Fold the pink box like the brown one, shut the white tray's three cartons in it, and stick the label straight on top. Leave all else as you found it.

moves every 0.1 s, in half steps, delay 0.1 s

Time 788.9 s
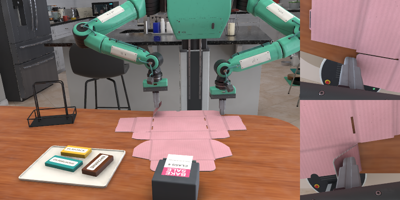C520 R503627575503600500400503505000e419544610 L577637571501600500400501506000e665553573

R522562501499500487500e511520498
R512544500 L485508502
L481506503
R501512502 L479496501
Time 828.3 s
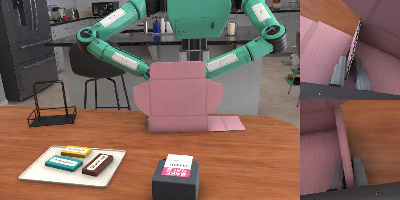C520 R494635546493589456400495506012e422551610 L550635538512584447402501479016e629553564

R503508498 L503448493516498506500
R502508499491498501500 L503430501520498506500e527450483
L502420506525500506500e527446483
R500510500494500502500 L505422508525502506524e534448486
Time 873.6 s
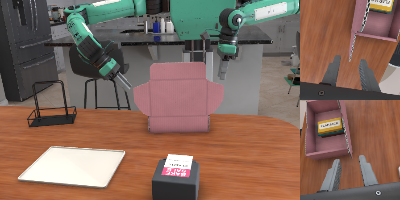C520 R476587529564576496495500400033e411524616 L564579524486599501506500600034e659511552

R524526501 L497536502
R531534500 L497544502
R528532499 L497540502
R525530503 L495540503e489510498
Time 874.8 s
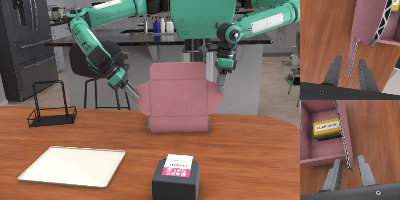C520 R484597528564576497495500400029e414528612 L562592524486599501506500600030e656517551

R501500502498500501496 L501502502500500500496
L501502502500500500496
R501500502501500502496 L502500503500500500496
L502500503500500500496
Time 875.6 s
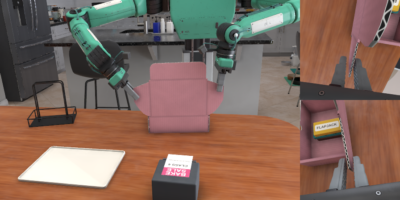C520 R484597528564577497495500400013e413528612 L562592524486599501506500600014e656517551

R503500501500500500497 L501502502500500500497
L501500502500500500497
R503500501500500500497
L501500502500500500497
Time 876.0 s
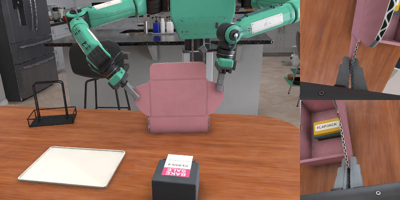C520 R484597528564577497495501400002e414528612 L562592524486599501506500600005e656517551

hold
R502500503498500501505
R502500503498502501500 L502502503500498500500
R504500510498516501500 L503502508500484500500
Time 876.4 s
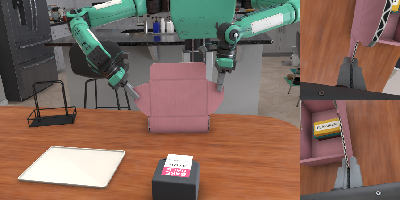C520 R484597528564577497495501400002e414528612 L562592524486599501506500600002e656517551

R504500514498530501500 L501502513498470501505
R505500518498538501500 L501502516498462501500
R506500517500538500500 L499502517500460500500
R508502516500538500500 L498502515500462500500e496492498
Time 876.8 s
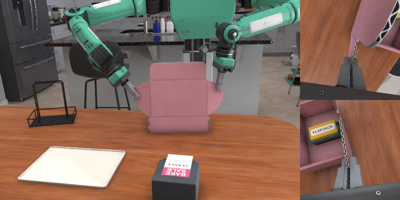C520 R484597530562577485477500403002e411526618 L562592526486599498489500599002e657517552

R508502516500538500500 L498502515500462500500e496492498
R510502515500538500500 L498502515500460500500e493492497
R511500514500538500500e494482513 L495502515500460500500
R511500514500538500500 L495502515500462500500
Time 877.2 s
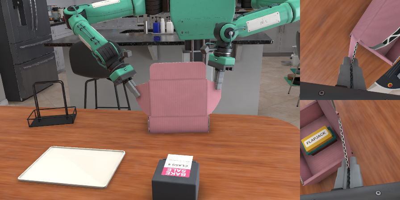C520 R485597533556577468451500413002e408524625 L561592529487599494462500592002e657516551

R512500516500538500500 L495502515500462500500
R514502515500538500500 L492502514500462500500
R515502512500538500500 L492500514500460500500
R514500510500538500500 L491500513500462500500
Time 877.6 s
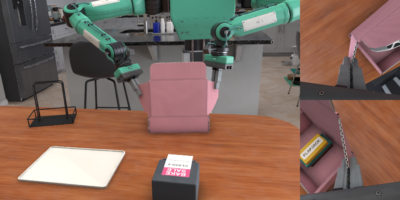C520 R487597536545577454429500430002e407522628 L559592531489599491438500578002e655517551

R515500509502538499500 L490502511500462500500
R515502509500538500500 L490502511500462500500
R517502508500538500500 L488502510500462500500e482496495
R517500508500538500500 L488500510500462500500e480494494
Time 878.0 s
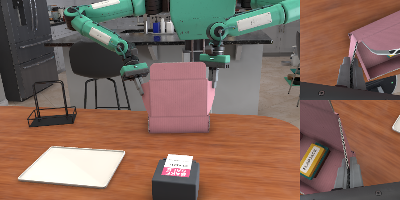C520 R490597538531577444412500452002e407526628 L557592533492599488419500558002e652518550

R518500505500538500500e515522467 L488500507500462500500e478498495
R518500505500538500500 L488502507500462500500e481502496
R518500505500538500500 L488502507500462500500e473502495
R519502504500538500500 L487502506500460500500e473502495
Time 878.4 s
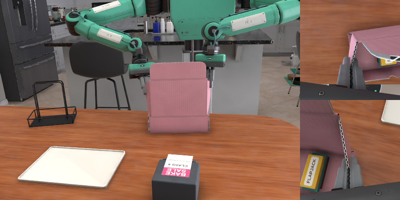C520 R493597539514577437402500478002e410531622 L554592535496599487406500534002e648518549

R518500503500538500500 L486502504500462500500
R517500501500538500500 L488502503498462501500
R515500502497534499500 L489502505496466500500
R512508511487522501500 L495508515484478501500
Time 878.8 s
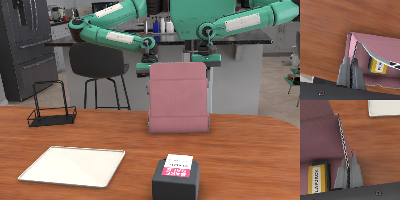C520 R496597539496577436400500506002e416539613 L551592536499599486400500506002e643520549

R507514522473510503500 L500514526472490501500
R504516528466502503500 L503518531466498503500
R503518527466500503500 L503520531466500503500e485496498
R502520522466500503500 L504522528463500502500
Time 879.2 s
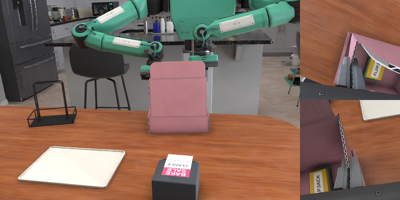C520 R498599542489565425401502516002e418546614 L550594540500596471400498496002e641521548

R503522519467500504500 L504524528463500502500
R503524519467498504500e506526517 L504526526465502501500
R500524519465496505500e505522516 L504528526465504501500
R499524517467494507500 L505528523464506499500
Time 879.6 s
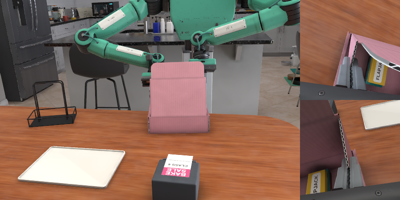C520 R498604546489544411401504515002e419553620 L551599545498585447400496497002e636523548

R499526517467494507500 L505530523466506498500
R500526514467494507500 L506530520465506496500e459524502
R499526513469494508500 L506530517467506497500e457520503
R501516509480496506500 L505520511479504497500e475512502
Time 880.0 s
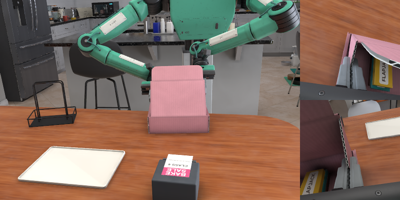C520 R497609550492520402400503509002e421559624 L552604549496569428400498503002e628529549

L503508505493502500500e494504502
Le502494499
hold
L501502502500500500518
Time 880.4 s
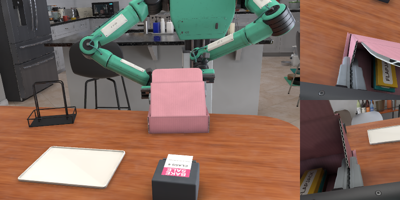C520 R497611550493512401400502507002e422561624 L552607550495563422400499505002e624531549

hold
hold
R501500502498500501500
L503498505
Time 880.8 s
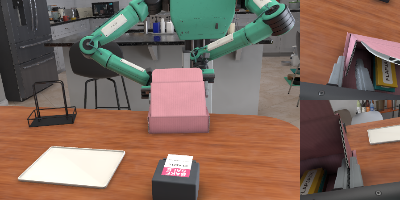C520 R497611550493512401400501507002e422561624 L552607551495563422400499505020e624531549

L504480528
L506460551
L513450554502508496500e498468494
L523448540506516491500e515446490
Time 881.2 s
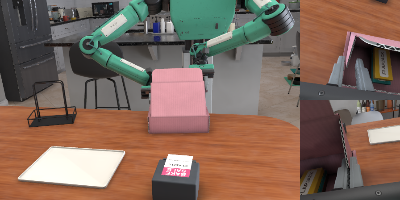C520 R497611550493512401400501507002e422561624 L553601557495563422400499506020e624531549

L531450518510524486500e542426488
L536456501512530485500e561414492
L538458493514532484500
L538458493515532483500
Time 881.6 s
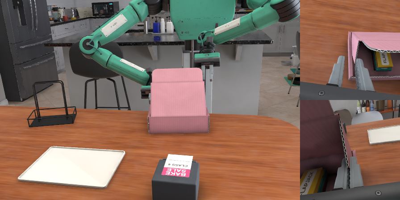C520 R497611550493512401400501507002e422561624 L560590560486570430404508527020e634513547

L531460492515532483500
L524460489515532483540
L513462487515532483540e553408521
L502464485514532484540e540410522
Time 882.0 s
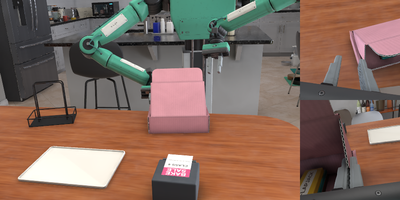C520 R497611550493512401400501507002e422561624 L565582558481579441413515548042e646500549

L491464482513534483520
L484466482514534481500
L478466481515532483500
L476468480515532483500
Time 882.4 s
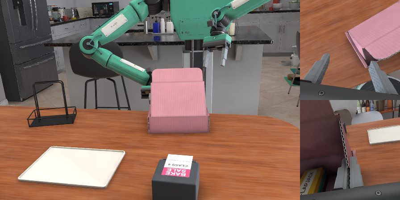C520 R497611550493512401400501507002e422561624 L561573553479587456432519571072e651481554

L470472483515532483500
L464478485515534483500
L456488490515534483500
L448494493515534483500
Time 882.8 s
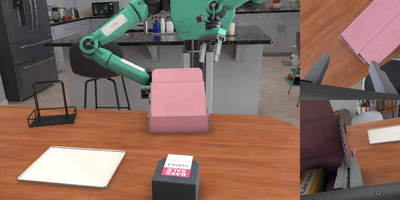C520 R497611550493512401400501507002e422561624 L555569550480593469450517585072e647474556

L438502499515532483500
L432510501514532484500e426512488
L427512504513534483500
L428512503513534483500
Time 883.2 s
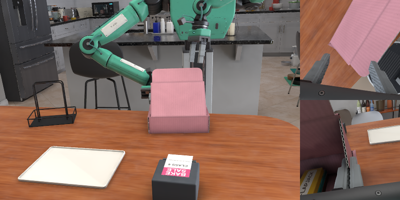C520 R497611550493512401400501507002e422561624 L541569549486598484474512596072e634475554

L428512503515534483500
L429514500514532484500
L437522502512528485500e421538498
L450532503510524489500e430534502
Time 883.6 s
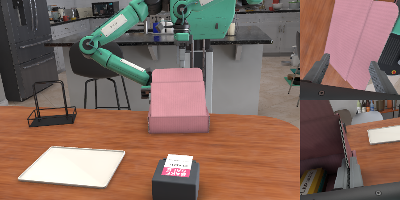C520 R497611550493512401400501507002e422561624 L526572549496600496498504600072e617482551

L473540503506514494500
L493542500
L503530501
hold
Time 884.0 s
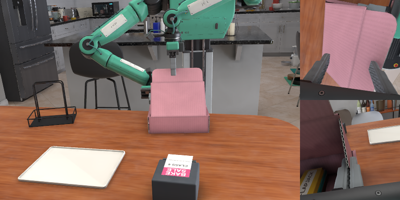C520 R497611550493512401400501507002e422561624 L520579549501600500507500600072e607489551

hold
hold
L503520512
L505538523
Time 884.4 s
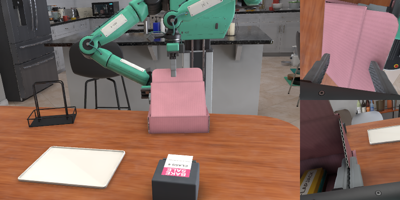C520 R497611550493512401400501507002e422561624 L520580549500600500507500600072e606490551

L505550527494500502500
L503554524487500501500e477502505
L504558514475500502500e466492510
L504554502465502501500e466496510
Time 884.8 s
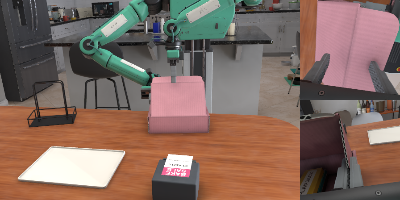C520 R497611551493511401400501507002e422561624 L521591554499600492506508599072e603492552

L502544489461502501500e473512505
L502534477459500502500e484524501
L500522467462500503500e490524499
R503500501 L499514465463500505500e490528499
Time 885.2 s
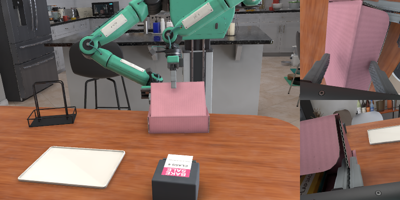C520 R497611550493512401400501507002e422561624 L520597551498595469507531595073e599495552

L500504462464500504500e498532497
L500498462466500503500e502528496
L500490462468498501500e507524496
L501486468473498503493e505522497
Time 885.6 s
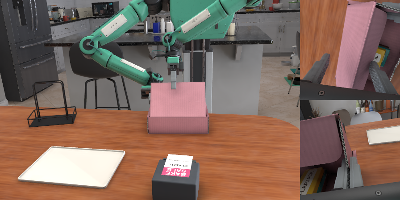C520 R497611550492512401400500508002e422561624 L520597543496584446506554584073e598503552

R504502507 L503496493496498500500e517518494
L505510518518500498496
L504514526528500499500
L504510521523500499500
